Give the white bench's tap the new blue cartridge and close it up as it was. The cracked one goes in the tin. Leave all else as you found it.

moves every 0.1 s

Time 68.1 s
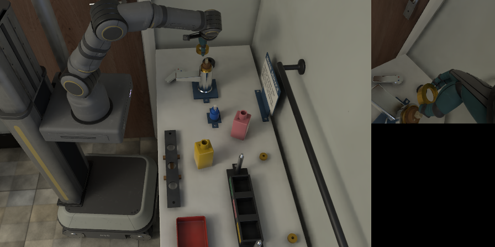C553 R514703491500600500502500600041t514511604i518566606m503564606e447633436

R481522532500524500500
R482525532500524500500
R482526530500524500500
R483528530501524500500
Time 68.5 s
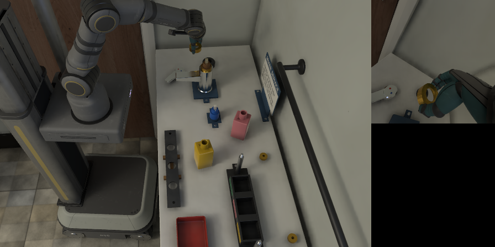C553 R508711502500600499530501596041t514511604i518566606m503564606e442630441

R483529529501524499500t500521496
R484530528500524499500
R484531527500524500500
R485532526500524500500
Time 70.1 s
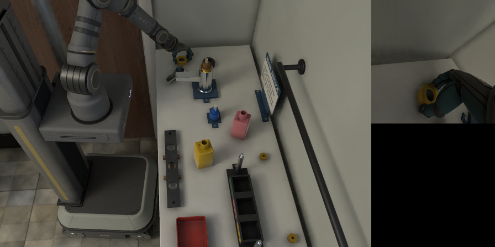C553 R495749525500600500589500545041t514511604i518566606m503564606e429643484

hold
R500500500t500512499i500492499m500495499
Rt500501500i500499500m500499500
R500499500t500499500i500501500m500501500
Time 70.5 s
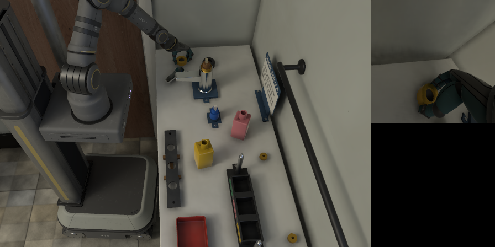C553 R495749525500600500589500545042t514510605i518566606m503564606e429643484

R500496499t500499500i500502500m500502500
R501487499500501500500t500499500i500503500m500503500
R502475498500502500500t500498500i500503500m500503500
R504463493500508500500t500495500i500506500m500507500
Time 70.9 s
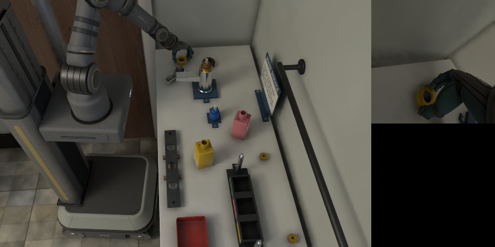C553 R495746525500600500590500544047t514508605i518569606m503567606e427642483

R508455486500514500500t500497500
R512451478500520500500t499498500
R515450472500523500500t499500500i499501500e470493494
R518451468500524500500e477495494
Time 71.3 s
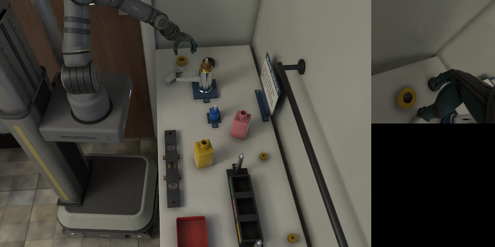C553 R498730519500600500596500526056t513505605i518573606m503573606e416638481

R520453465500524500500e483496495
R522456462500524500500e487499497
R523458460500524500500
R524461458500524500500
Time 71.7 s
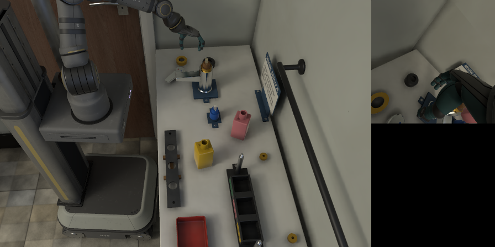C553 R505715507499600500600501499055t513505605i517574606m503573606e411637479

R525463457499523500500
R526468455499523500500
R526474455499522500500
R523487459500520500500
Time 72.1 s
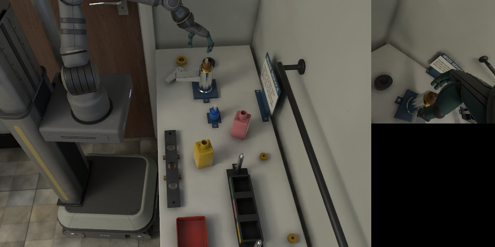C553 R513704493499600500596501472055t513505605i517574606m503573606e413638480

R519501466500517500500
R513517477500513500500
R507527487500510499500
R503529494
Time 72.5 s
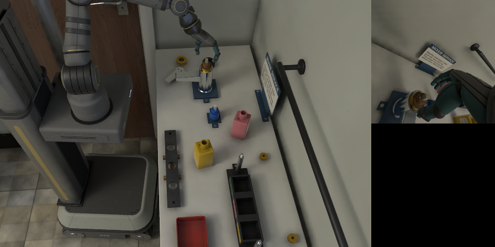C553 R518707484500600500590501456055t513505605i517574606m503573606e418641483

R501525497
R501517498
hold
hold
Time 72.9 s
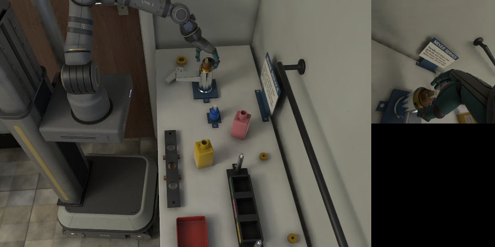C553 R518714483500600500589500454055t513505605i517574606m503573606e419643486

R500501499
hold
hold
hold
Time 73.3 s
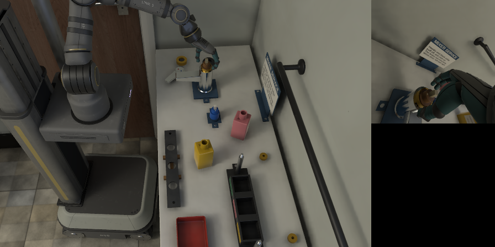C553 R518714483500600500589500454055t513505605i517574606m503573606e419643486

Rt500505500i500496500m500495500
hold
Rm500495500
Rt500504500i500496500m500494500
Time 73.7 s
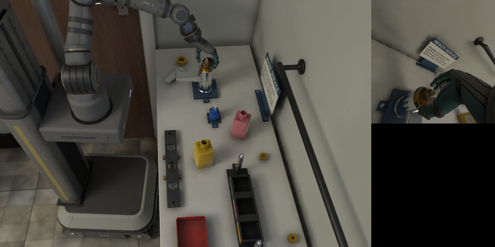C553 R518714484500600500589500454047t513509605i517570606m503569606e419643486

Rt500504500i500496500m500494500
Rt500504500i500496500m500494500
Rt500504500i500495500m500494500
Rt500504500i500495500m500494500
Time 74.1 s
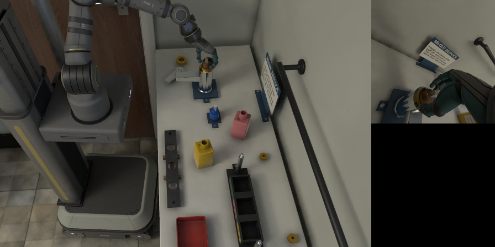C553 R518714484500600500589500454037t513514605i517565606m503561606e419643486

Rt500504500i500494500m500494500
Rt500504500i500494500m500494500
Rt500505500i500494500m500494500
Rt500505500i500494500m500494500
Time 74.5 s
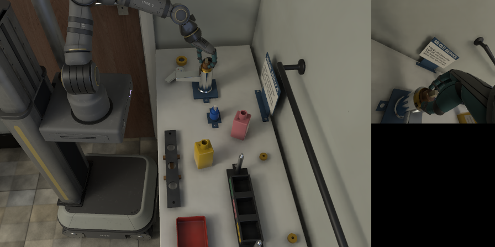C553 R518714483500600500589500454026t513518605i517558606m503555606e419643486

Rt500505500i500494500m500499499
Rt500505500i500497500
Rt500505500i500499499
Rt501513496i500488496m501492497
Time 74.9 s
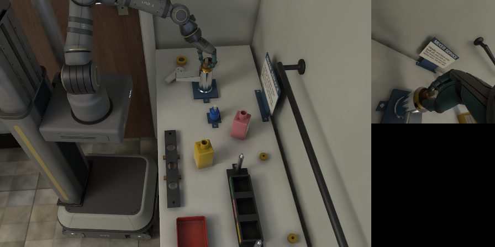C553 R518714483500600500589500454020t513522605i517556606m503555605e419643486

Rt503527489i499479492m501487495
Rt504536481i499472487m501483493
R500496500
R500489499
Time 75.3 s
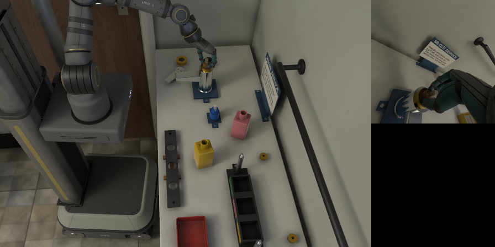C553 R518714483500600500589500454016t513524604i517554605m504553605e419643486

R500482499
R500477499500500500500
R500475499
R500473499
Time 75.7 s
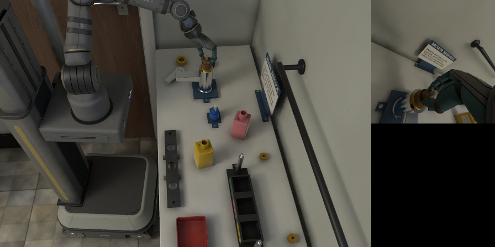C553 R518710483500600500589500454016t513524604i518554605m504553606e418642484

R501472495
R503475488500501500500
R507479474500502500500
R512485458499504500500
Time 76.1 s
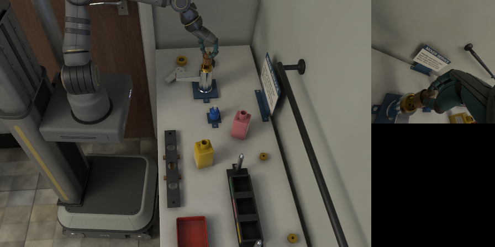C553 R519700480500600500588500453016t513524604i518554605m504553606e418639481

R514490444499505500500
R515493436499505499500
R513495433499505499500
R511496431499505499500
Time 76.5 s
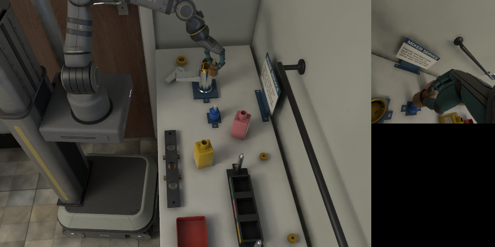C553 R524697461501600499586499448016t513524604i518554605m504553606e423636476

R509498431499505499500
R507499430499505498500
R504500431499505498500
R502500430499505499500t505535481
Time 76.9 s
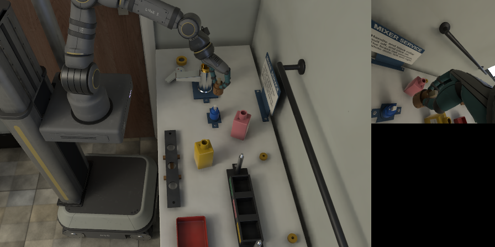C553 R527697438502600498582497443016t513524604i518554605m504553606e428633468

R499501430499505499500
R497502430499505499500
R495503431499505499500
R493503432498505499500
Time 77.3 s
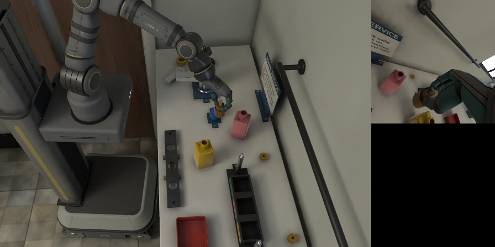C553 R526698414503600497579496439016t514524604i518554605m504552606e433630459

R491504432498505499500
R489505432499505498500
R487506432499505498500
R485507432499505499500
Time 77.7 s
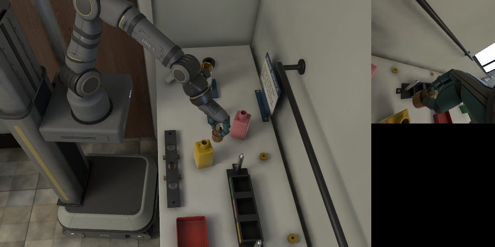C553 R523699392504600495575494435016t514524604i518554605m504552606e437629450

R483508433499505499500
R482509433499505499500
R480510434499505499500
R479512434499505499500
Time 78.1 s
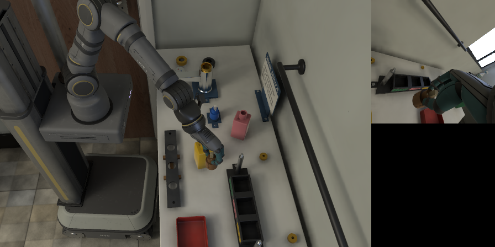C553 R517702370505600494572492431016t514524604i518554605m504552606e441630440

R478515435499505498500
R477518436499505498500
R476522438498505498500
R476527440498505499500e511515462
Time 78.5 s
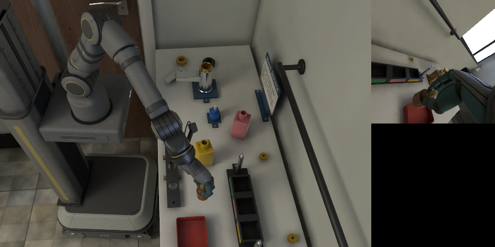C553 R510708348506600493568490427016t514524604i518554605m504552606e445633428

R478533446499505499500
R481538455499505499500
R486538467499504499500
R491533480499503499500
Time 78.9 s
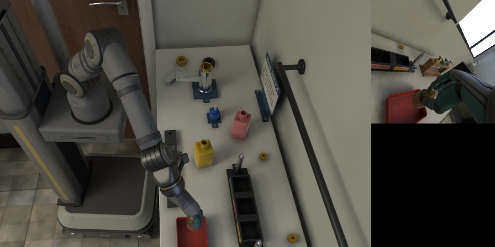C553 R503720332507599491563489423016t514524604i518554605m504552606e448639415

R495524490
R498514496
hold
R500502500500501500500
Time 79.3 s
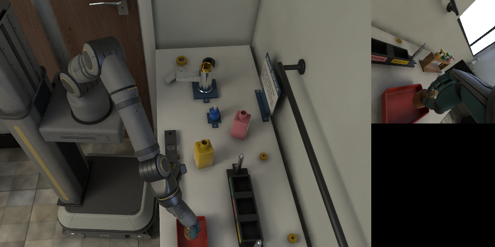C553 R502727329507599491562488423016t514524604i518554605m504552606e447641410

hold
hold
hold
hold
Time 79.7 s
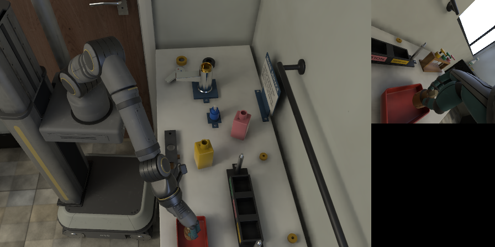C553 R502727329507599491562488422016t514524604i518554605m504552606e448642410

hold
hold
R501500501
hold
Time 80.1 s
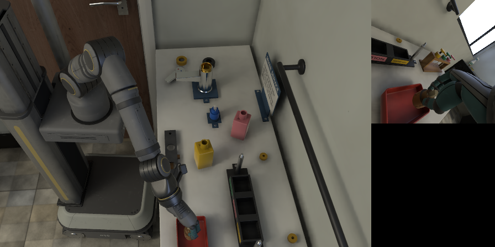C553 R502727330507599491562488422016t514524604i518554605m504552606e448641410

hold
hold
R502508501
R504517502
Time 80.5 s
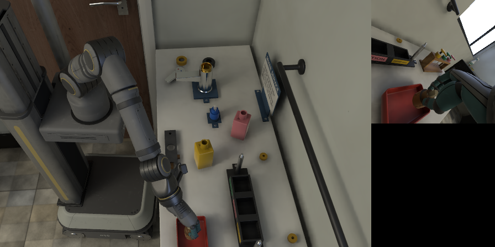C553 R502727330507599491562488422016t514524604i518554605m504552606e448642410

R506525503
R506526503
R504523502
R502517501
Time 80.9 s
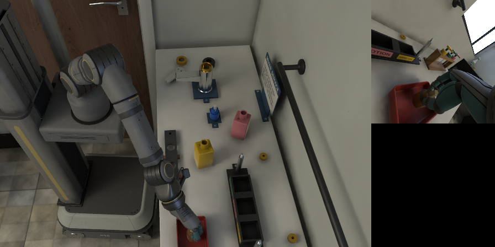C553 R504736331507599491562488422016t514524604i518554605m504552606e447645405

R501510501
hold
hold
R500500500
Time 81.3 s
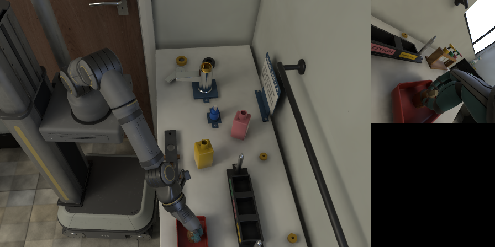C553 R504738331507599491562488422016t514524604i518554605m504552606e446646403

hold
hold
Rt502519494i500486496m500492497
R500499500t501500500i500499500m500499500
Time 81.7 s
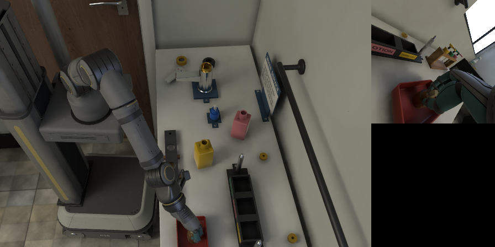C553 R504738331507599491562488422016t514524604i518554605m504552606e446646403

R500498500t500499500i500501500m500501500
R500496500t499499500i499502500m500502500
R500486500t499499499i499502499m500503499
R500474501t500498500i499502500m500503500
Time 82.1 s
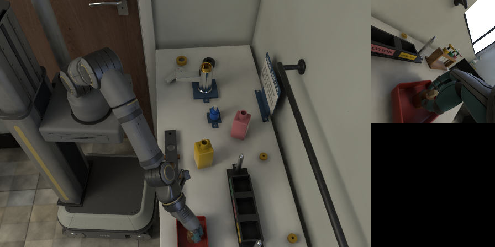C553 R504737331507599491562488422022t514521604i518556606m504555606e447645404

R502463507500498500500t499493500i500508500m500509500
R503458516500497501500t499489500i500513500m500513500
R506458531501495501500i500510499
R509461546501494501500
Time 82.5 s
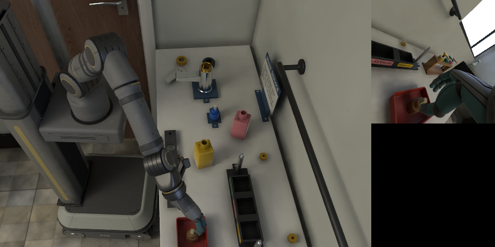C553 R505724335507599491564489424042t513512604i517567605m504566606e448639415

R512468558501493502500t500498500i500501500
R513473564501493502500
R513478566502493502500
R513481567502493502500
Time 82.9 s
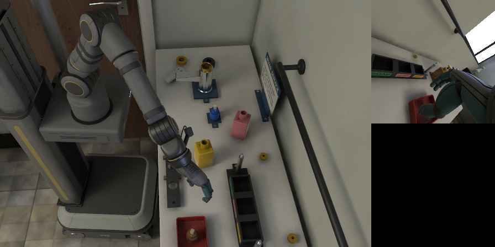C553 R509714356506600492570490429046t513510604i517568605m504568605e444632430

R514485569502492502500
R515487570502492502500
R515490570502492502500e483494535
R515491570502492502500
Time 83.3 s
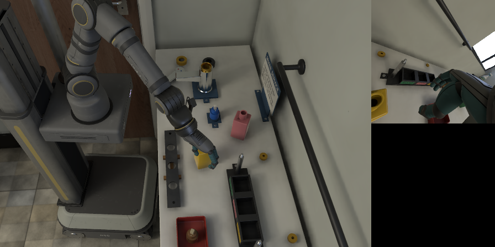C553 R513709379505600495576493436046t513510604i517568605m504568605e437628442

R515493571501492502500
R515495571501492501500
R515498572501493501500
R514501572502493502500
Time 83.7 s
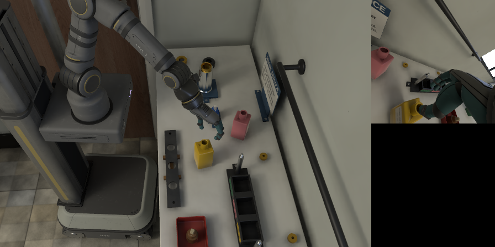C553 R518708402503600496582495442046t513510604i517568605m504568605e433628453

R515504571502492502500
R514507570502492502500
R514513569501492501500
R513519567501492501500
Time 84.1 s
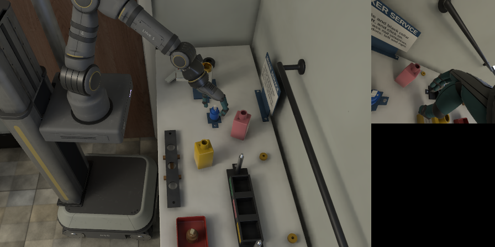C553 R523710426502600498586498450046t513510604i517568605m504568605e431631463

R512528559501493501500
R510535550502493502500
R507536534502494502500
R504531519m499500500
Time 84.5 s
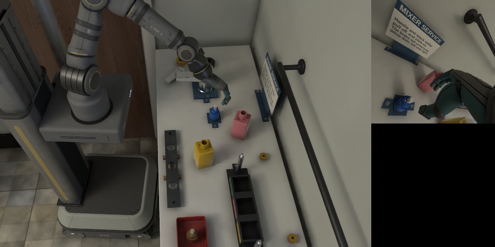C553 R526720444500600499590500457046t513510604i517568605m504568605e435635470

R502521508
R501511502501499500500
hold
R500501499
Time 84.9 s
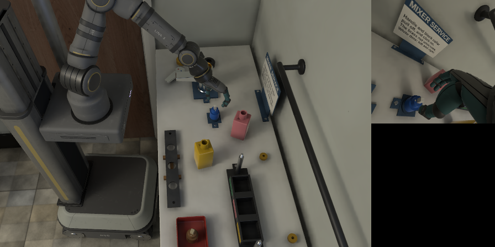C553 R527726446499600500591500459046t513510604i517568605m503568605e438637470

hold
hold
hold
hold
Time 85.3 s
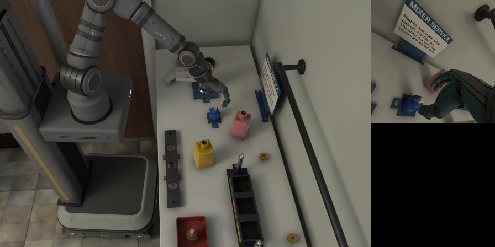C553 R527726447500600500591500459046t513510604i517568605m503568605e438637470

hold
R500500498
hold
hold
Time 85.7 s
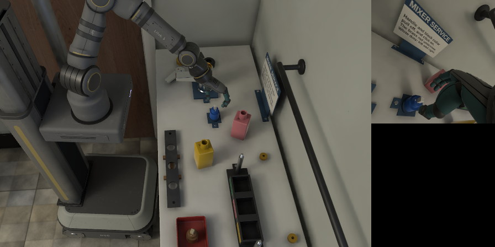C553 R527726446500600500591500459046t513510604i517568605m503568605e438637470

hold
R500509499t500503500i500497500m500497500
R500519499t500506500m500498500
R500526499t501518498i500489499m500494499
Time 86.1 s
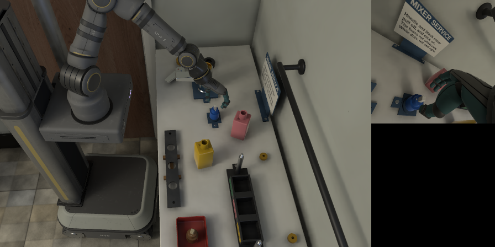C553 R527728446499600500591501459042t513512604i517566605m503567605e439637470

R500526499t500504500i500497500m500498500
R500523499t500497500i500501500
R500519499
R500512499
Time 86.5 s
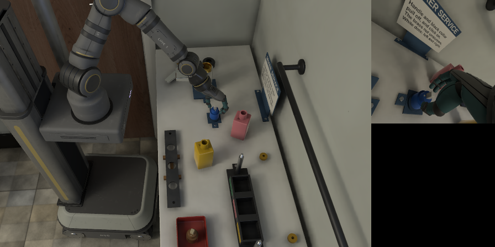C553 R527737446499600500591501459036t513516604i517564605m503564605e443640470

R500506499
hold
hold
R500500499
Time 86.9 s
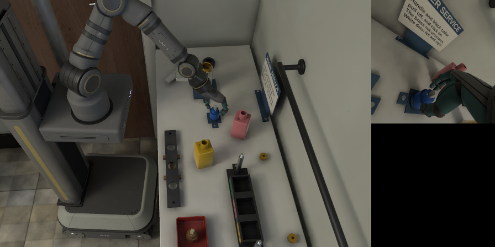C553 R527738446499600500591500459038t513514604i517565605m503564605e444640470

hold
hold
Rt500504501i500495500m500495500
hold
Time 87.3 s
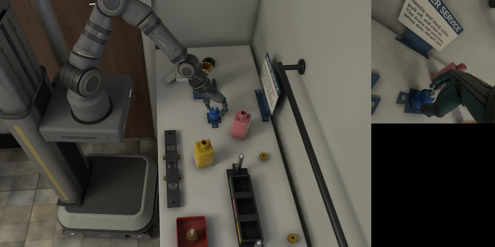C553 R526738446500600500591500459037t513514604i517564605m503564605e444640470

Rt500505500i500495500m500495500
Rt500505500i500495500m500494500
Rt500505500i500495500m500495500
Rt500504500i500495500m500494500
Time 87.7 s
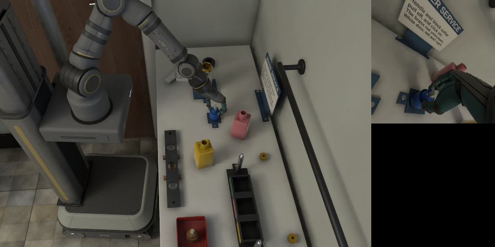C553 R526738446500600500591500459024t513520605i517557605m503556606e444640470

Rt500505500i500495500m500494500
Rt499500500i501500500m500494500
Rt500501500i500499500m500499500
Rt500509497i500494498m501498498
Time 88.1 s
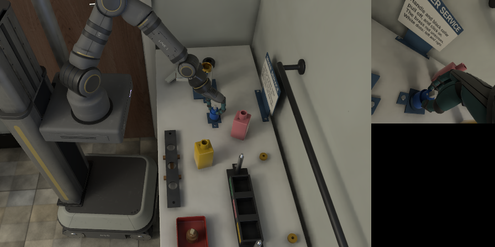C553 R527738446500600500591500459021t513520605i518555606m503552606e444640470

Rt501517495i499490497m501496497
Rt501514496i500492498
R500494499t501515496i500491497m500495498
R500484500
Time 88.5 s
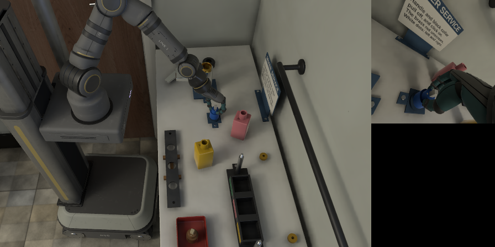C553 R527738446500600500591500459018t513523604i518554605m504552605e444640470

R500470504i499490497
R498458511
R496451521t502517495i499490497m500494498e465493514
R493448531t502519494i499488496
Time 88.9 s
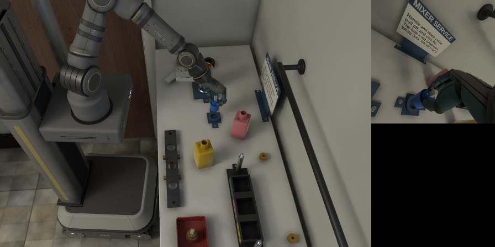C553 R526726449500600500591500459018t513523604i518554605m503552605e436637472

R492448540t502520493i499487495m500493497
R490450545
R490454549
R489458552
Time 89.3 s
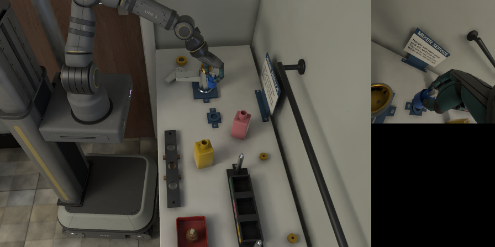C553 R523709464500600500591500459017t513523604i518554605m503552605e424637478

R489466551
R490477547
R492491537
R495506524500500500500
